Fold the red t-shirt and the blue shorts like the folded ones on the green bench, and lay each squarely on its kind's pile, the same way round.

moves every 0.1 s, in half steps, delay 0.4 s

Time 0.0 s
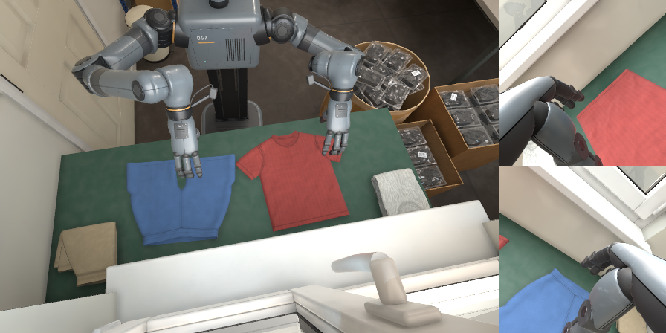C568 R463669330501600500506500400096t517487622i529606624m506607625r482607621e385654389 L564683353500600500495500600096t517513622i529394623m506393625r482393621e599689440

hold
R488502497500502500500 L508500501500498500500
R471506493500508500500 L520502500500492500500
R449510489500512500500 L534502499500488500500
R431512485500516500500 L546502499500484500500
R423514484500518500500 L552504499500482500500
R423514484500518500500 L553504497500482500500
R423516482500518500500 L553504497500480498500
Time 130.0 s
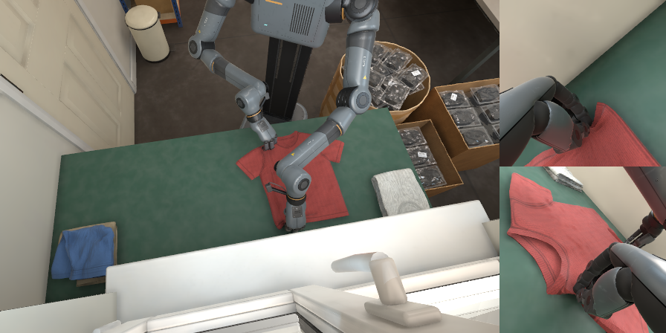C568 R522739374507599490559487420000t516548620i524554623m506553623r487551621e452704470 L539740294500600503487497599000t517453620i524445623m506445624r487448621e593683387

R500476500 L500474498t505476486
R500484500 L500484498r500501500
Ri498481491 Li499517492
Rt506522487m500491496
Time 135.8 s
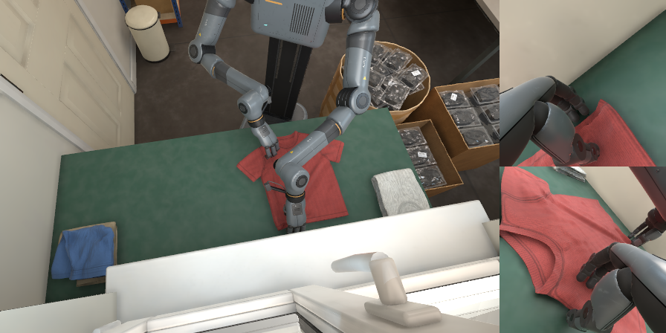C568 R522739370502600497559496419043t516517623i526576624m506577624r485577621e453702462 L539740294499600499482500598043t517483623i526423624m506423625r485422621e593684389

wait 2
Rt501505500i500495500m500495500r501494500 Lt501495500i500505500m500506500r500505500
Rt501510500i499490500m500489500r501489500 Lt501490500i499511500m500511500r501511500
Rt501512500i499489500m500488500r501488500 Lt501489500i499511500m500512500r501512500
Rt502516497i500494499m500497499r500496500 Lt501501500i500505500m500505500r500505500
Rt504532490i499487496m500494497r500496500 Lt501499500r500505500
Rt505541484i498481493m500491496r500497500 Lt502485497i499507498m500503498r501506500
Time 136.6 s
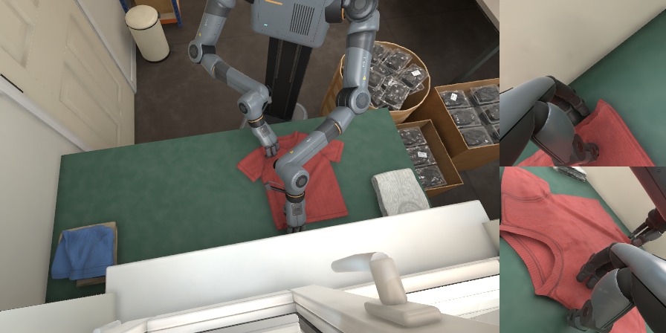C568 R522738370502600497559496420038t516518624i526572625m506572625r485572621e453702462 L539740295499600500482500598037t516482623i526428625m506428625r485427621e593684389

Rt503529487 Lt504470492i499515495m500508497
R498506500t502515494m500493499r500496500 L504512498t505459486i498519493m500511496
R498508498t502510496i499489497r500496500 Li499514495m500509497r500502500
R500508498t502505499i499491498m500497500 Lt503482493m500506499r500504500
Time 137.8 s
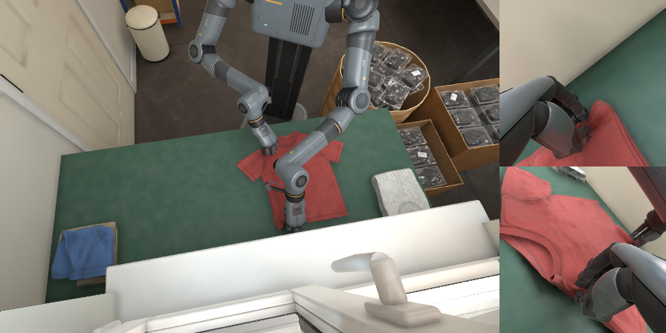C568 R522739370503600496559495420001t517542621i525558623m506559623r487557621e453702462 L539741294499600499482501598000t517460620i524445623m506445623r487446621e593685389

Rt500498501i500502501 Lt500504502
Rt500497501m500501501 L502514500
Lt500505501r500501500
Lm500501500
hold
Lt500505502
hold
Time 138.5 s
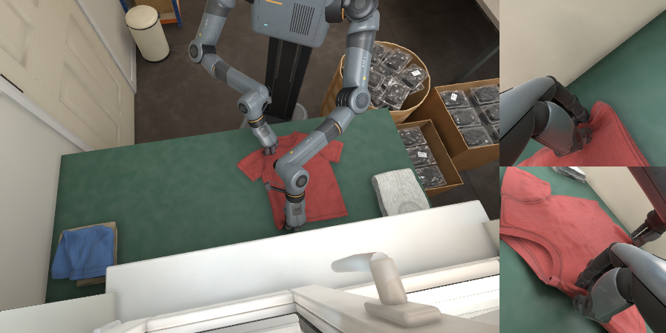C568 R522739370503600496559495420004t517538622i524557624m506559624r487555621e453702462 L539740294499600499482501598000t517462621i524446624m506445624r487450621e593685389

R498510500t501505499i500498500m500499500 Lt501497500i500504499m500502500
Rt502517494i499491497m500495499 Lt502485495i499511496m500506498
Rt504529486i499484493m500491496r500499500 Lt504474488i499518492m500509496
Rt504529485i499482492m500490496 L502512500t505470485i498520491m500510495r500502500
R496512502r500498500 Li498520490m500510495
Li498521490
Rt505527485i498481491m500490496 Lt505470485m500511495r500501499
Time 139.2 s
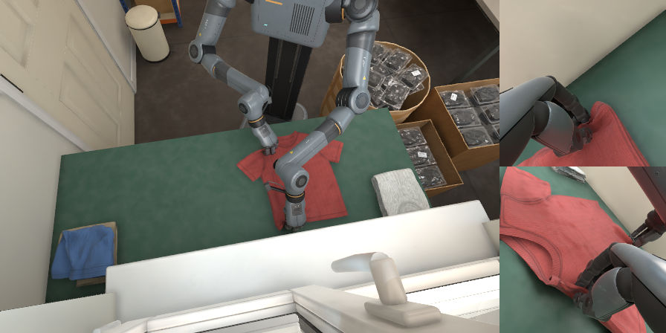C568 R522739370503600496559495420000t517543621i524557624m506557624r487555621e453702462 L539740294499600499482501598000t516460622i524446624m506447624r487450621e593685389

Ri498480491r500499499
L504514500t505470484
Rr500499500 Li498522490m500511494
hold
Lt505469484
Li498522489m500512494
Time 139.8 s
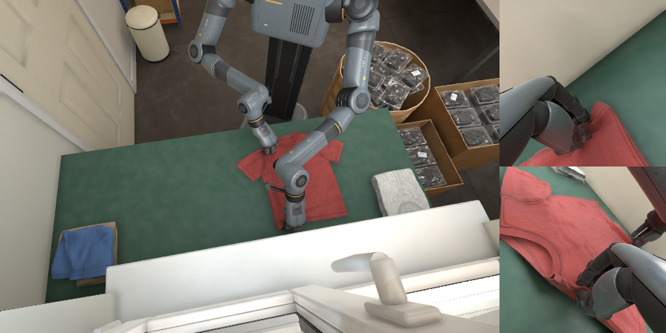C568 R522739370503600496559495420000t516544621i524557624m506557624r487552621e453702462 L539740294499600499482501598000t516459622i524446625m506448624r487452621e593685389

R498506500 L502508500
R498496500 L504496502
R498480500 L504478502i498523489
R498462502t506527485m500489495 L502460504500500498500
R500452504502500502500 L497450508496500498500
R499452506504498502500r500499500 L497450510492500497500t506468483m500512494
R497454506 L497452512492502497500
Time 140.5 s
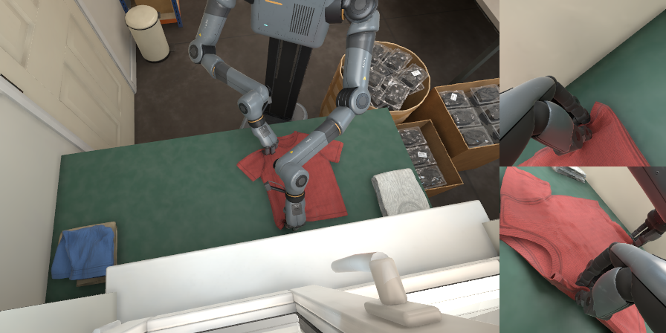C568 R522738370502600497559496419000t516544621i524557624m506557624r487552621e453702462 L539739295499600500482500598000t516460622i524447625m506448625r487452621e594685389

R495454510504498502500 L495454514492502497500
R495452514504498502500 L495454514492500497500
R494452518504498502500 L492452515490500497500
R494460516 L492460515492502497500i498523489e514494497
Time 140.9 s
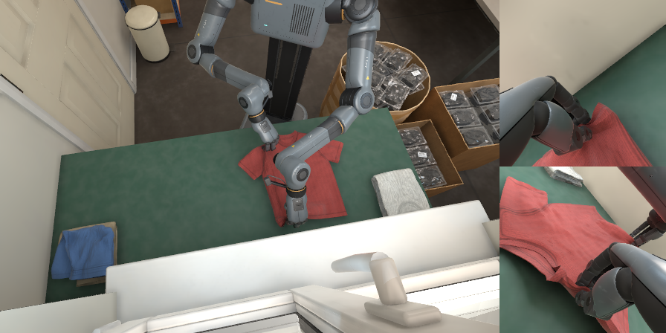C568 R522728371501600498560498420000t516544621i524557624m506556624r487552621e451700459 L539729296501600496482504598000t516460622i524447625m506448625r487452621e597684389

R495470512502498502500 L495472512494502497500
R497482508 L497482508
R498492504 Lt506467483m500512494
hold
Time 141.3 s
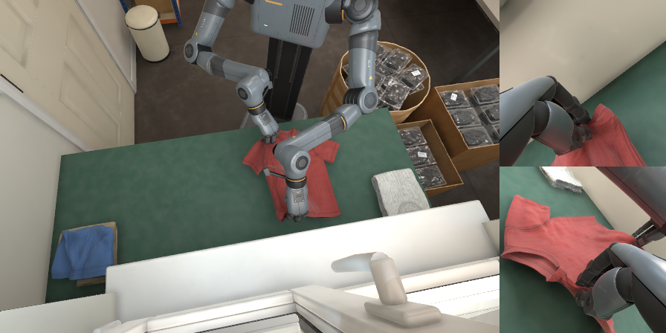C568 R520718374500600501561501421000t516544621i524557624m506556624r487551621e449697457 L537719299503599489483511598000t516460622i524447625m506448625r487452621e600684388

hold
Li498524488m500513493
hold
hold
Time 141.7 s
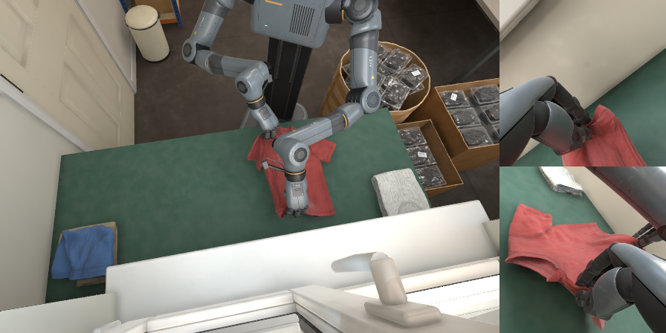C568 R520714376499600501562501421000t516544621i524557624m506556624r487551621e449697456 L537715301504599487484513598000t516460622i524447625m506449625r487452621e601683388

hold
hold
hold
hold
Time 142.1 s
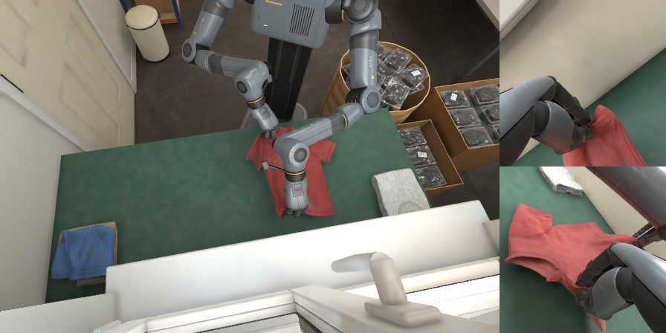C568 R520714376499600501562501421000t516544621i524557624m506556624r487551621e449697456 L537716301504599487484513598000t516460622i524447625m506449625r487452621e601683388

hold
R500486502 L498486502498500500500
R498470504502498500500 L496470504496502500500
R496456504502496500500 L493454505494502499500
R493448505502496500500i498480491 L491446507492502499500
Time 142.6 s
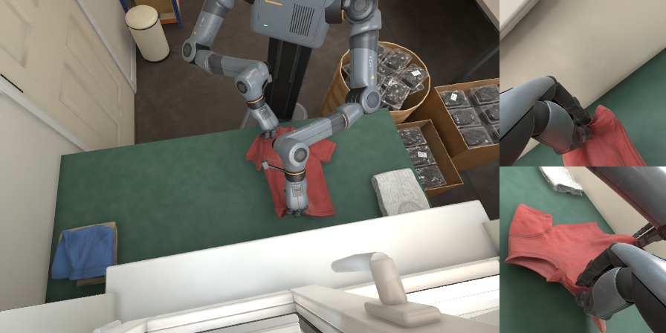C568 R520714376499600501562501421000t516544621i524557624m506556624r487551621e449697456 L537716301504599487484513598000t516460622i524447625m506449625r487452621e601683388

R491442505502496498500 L489442507490502499500
R490442503502496498500 L489442507492502497500
R490442503502496500500t506528485 L487442505492502497500
R490444503502494500500 L485442505492502499500e497480488
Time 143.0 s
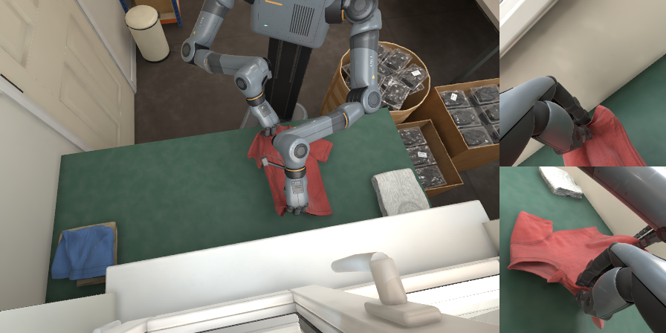C568 R519707376499600502563502422000t516544621i524557624m506556624r487551621e448694453 L535708301504599484485516598000t516460622i524447625m506449625r487452621e601682387

R488444501 L485444505492502499500
R488444501500496500500 L486444503492502499500
R488444501502496500500 L484444502492504499500
R486444499502496500500i498479491 L484444500492504497500
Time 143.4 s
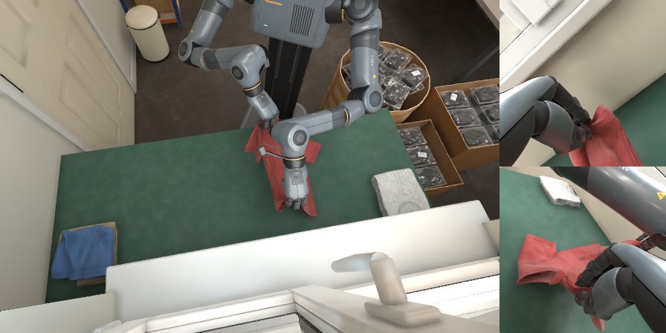C568 R517694377500600503566503425000t516545621i524556624m506556624r487551621e446690448 L533695302505597477487523596000t516460622i524447625m506449625r487452621e601679385

R484444498500496500500 L482444500492502497500
R482444498500496500500 L480444500492502497500
R480444498500496500500r500499500 L480446500492502499500
R478446498500494500500m500488495e476454483 L478446500490502499500e485472486
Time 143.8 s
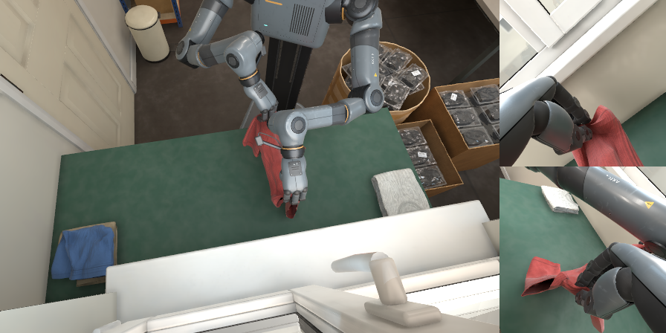C568 R514682377500600504568503427000t516545621i524556624m506557624r487551621e446685443 L529683303505596471489529595000t516460622i524447625m506449625r487452621e598675383

R478446498e471450485 L478446500490502497500
R478448498502496500500t506529484e475454487 L478450500492502497500
R482460498i498479490e479458492 L482462500494502499500
R486472499500498500500e480470500 L486472501496500500500
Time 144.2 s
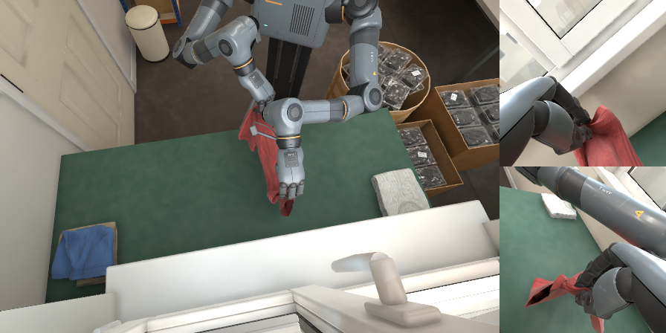C568 R510670377500600504571503429000t515544621i524556625m506556624r487551621e443678438 L525671302506594466491535593000t516460622i524447625m506449625r487452621e594669380

R492486499e490486501 L494486499
R498494500 L498496500
hold
hold
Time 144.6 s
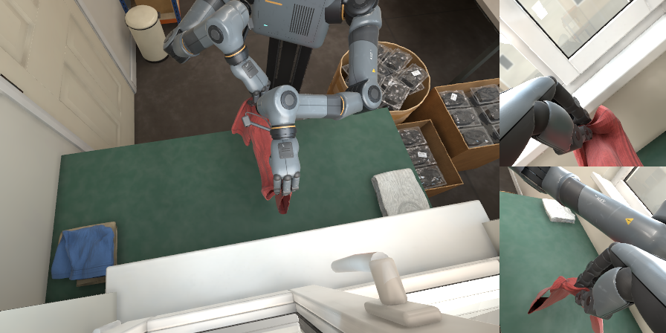C568 R506660376499600504573504431000t515544621i524556625m506556624r487550621e438669436 L521661302507592460493540591000t516460622i524447625m506449625r487452621e591665378

hold
hold
hold
hold
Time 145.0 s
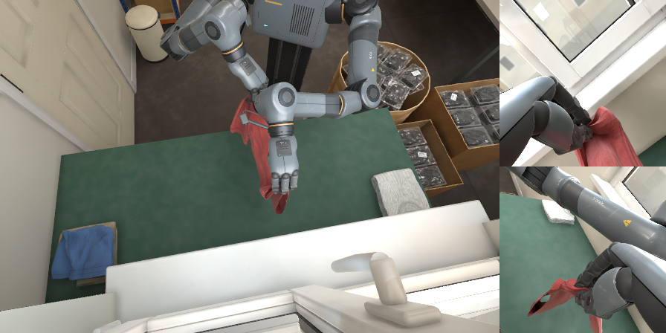C568 R505659376499600504573503432000t515544621i524556625m506556624r487550621e438668436 L520660302507591460493540591000t516460622i524447625m506449625r487452621e590665378

hold
hold
hold
hold
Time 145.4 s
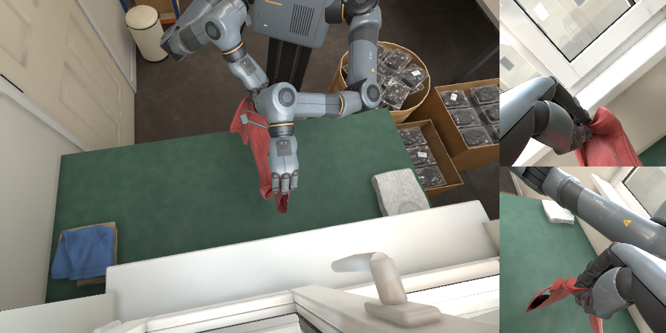C568 R505659376499600504573503432000t515544621i524556625m506556624r487550621e438668436 L520660302507591460493540591000t516460622i524447625m506449625r487452621e590665378

hold
hold
hold
hold
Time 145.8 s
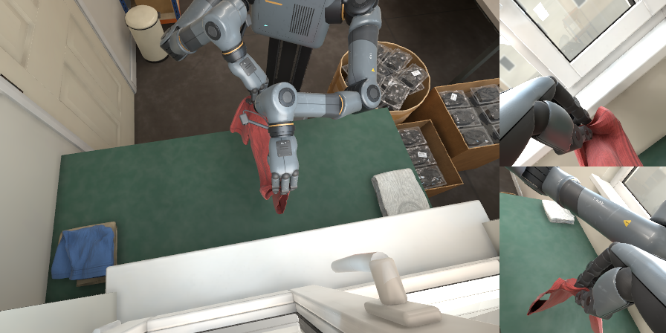C568 R505659376499600504573503432000t515544621i524556625m506556624r487550621e438668436 L520660302507591460493540591000t516460622i524447625m506449625r487452621e590665378

R502502502 L502500500
R508508503 L510506501
R518514504498500502500 L518512504500500502500
R528520503498502504500 L526520505501502506500
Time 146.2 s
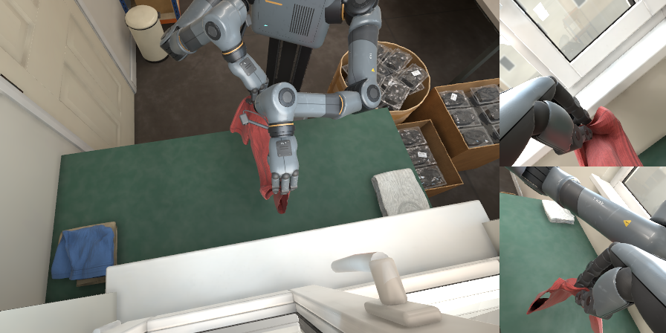C568 R506659376499600504573503432000t515544621i524556625m506556624r487550621e438668436 L520660302507591460493540591000t516460622i524447625m506449625r487452621e590665378

R534526505499502506500 L534526503503502506500
R536528506499502506500 L538530504503500506500
R534530505497502506500 L534530503503500506500
R531530507498502504500 L534528503504498504500
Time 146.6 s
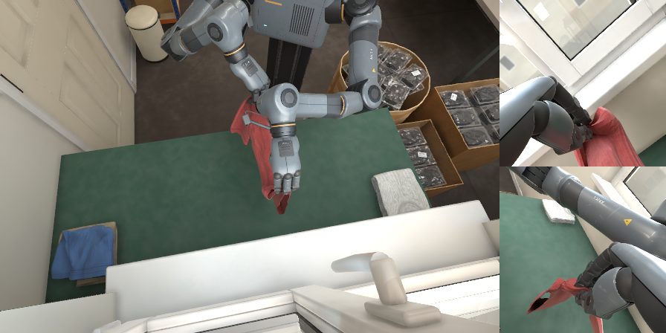C568 R508661377498600503573503431000t515544621i524556625m506556624r487550621e439669436 L523662303506592460492540591000t516460622i524447625m506449625r487452621e594667379

R533530507498502502500 L534528505504498504500
R534530505498502502500 L534530505504500504500
R534530505498502504500 L534530503504500504500
R534530505498502504500 L534530503504500504500
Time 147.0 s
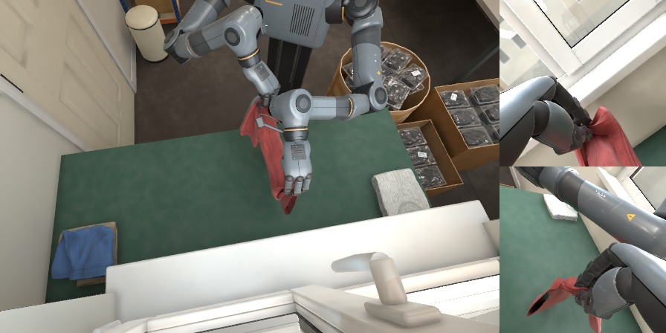C568 R515667378494600502571506430000t515544621i524556625m506556624r487550621e441671435 L530668303501593463491537592000t516460622i524447625m506449625r487452621e602673382

R534530505498502504500 L534530501504498504500e534510518
R532530505498502504500 L532530503504498504500
R532528505498502502500 L534530503504500502500
R534528505498502502500 L534530503504500502500
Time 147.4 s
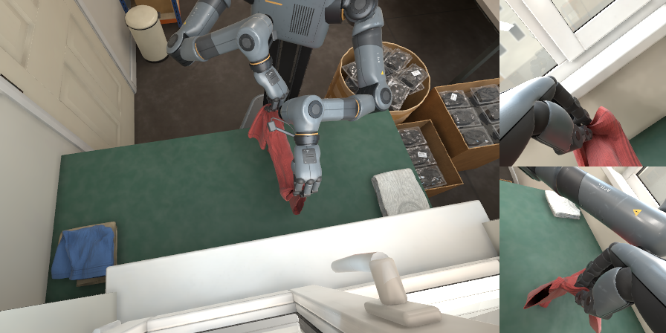C568 R523674379492600501570507429000t515544621i524556625m506556624r487550621e444673433 L538675305498594465489534593000t516460622i524447625m506449625r487452621e609677386

R534528505 L534528503504500502500
R534530505498502502500 L536528504504498502500
R536528506 L534528501504498502500
R534528505498502502500 L534528501504500502500
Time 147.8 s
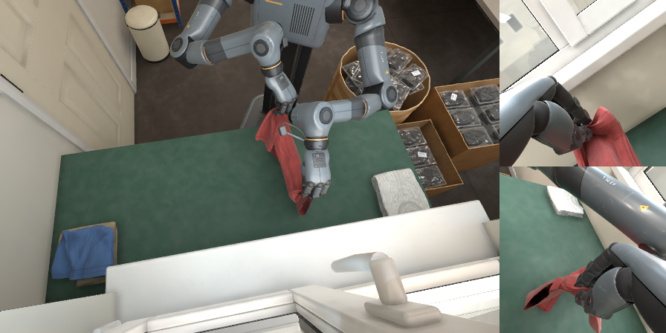C568 R530681380490599500569507428000t515544621i524556625m506556624r487550621e447674432 L545682305495595468488531594000t516460622i524447625m506449625r487452621e615680390

R534528505 L536528502504500504500
R534526505498502502500 L536526504
R534524505 L532526503502500502500
R526520503 L526520503504500502500
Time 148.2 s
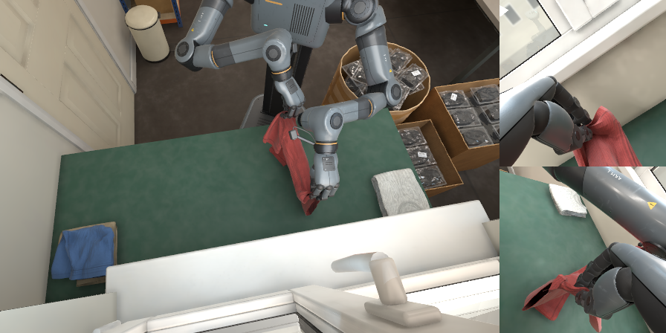C568 R538687381488599499568507427000t515544621i524556625m506556624r487550621e452676430 L552688306494595471486528595000t516460622i524447625m506449625r487452621e621682395

R518516502 L518514502
L510506499
R502502502
L500500500
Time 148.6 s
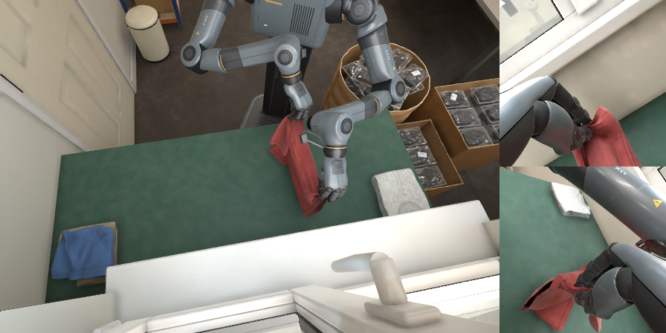C568 R545693381487599498567507426000t515544621i524556625m506556624r487550621e456678428 L560694307491596473486526596000t516460622i524447625m506449625r487452621e626684400

hold
hold
hold
hold
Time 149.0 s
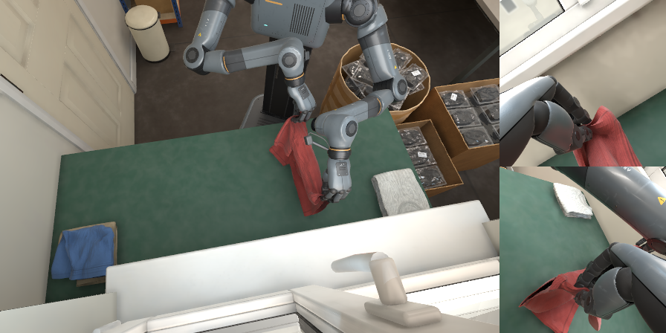C568 R547694382487599498567507426000t515544621i524556625m506556624r487550621e457678428 L562695307491596474485525596000t516460622i524447625m506449625r487452621e627684400

hold
hold
hold
hold
